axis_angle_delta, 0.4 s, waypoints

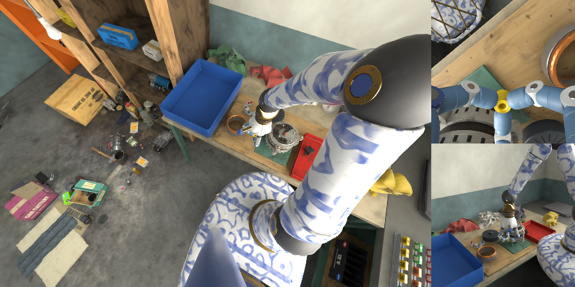R 357 182 115, 0 -1 -100, 92 40 0, 11, tips 0 -14 131, 12 6 131, -11 6 131. Base. Camera -8 179 771, 35 19 -91, 48 -88 0

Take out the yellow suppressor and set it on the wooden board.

position: -0.6 1.6 -8.1; rotation: 0.00 -0.01 1.00 16.4; gripper: 0.0; thumb: 0.0 0.5 -0.3; index: -0.8 -0.4 -0.5; middle: 0.8 -0.4 -0.6
base: 0.0 0.0 0.0
